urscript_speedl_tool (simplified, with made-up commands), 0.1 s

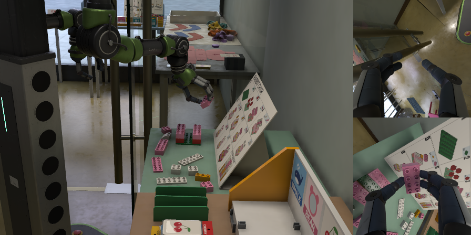R 118 504 1446, 71 69 -10, 61 -68 -40, 25, tips 0 -21 144, 12 21 146, -12 21 146. L -340 469 1670, 41 85 35, -64 53 -55, 41, tips 0 29 145, 12 -28 147, -12 -28 147. Base. Camera 1436, 1 37 93, 100 -2 0

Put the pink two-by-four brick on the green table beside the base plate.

right: speedl(in_tool([0.004, -0.003, -0.002, 0.00, 0.00, 0.00]), a=5)
right: rq_move(234)
right: set_thumb([0.000, 0.000, 0.000])
right: set_index([0.000, 0.000, 0.000])
right: set_middle([0.000, 0.000, 0.000])
left: speedl(in_tool([-0.005, -0.001, 0.003, 0.00, 0.00, 0.00]), a=5)
left: rq_move(172)
left: set_thumb([0.000, 0.000, 0.000])
left: set_index([0.000, 0.000, 0.000])
left: set_middle([0.000, 0.000, 0.000])
set_base([-0.035, 0.153, -0.54])
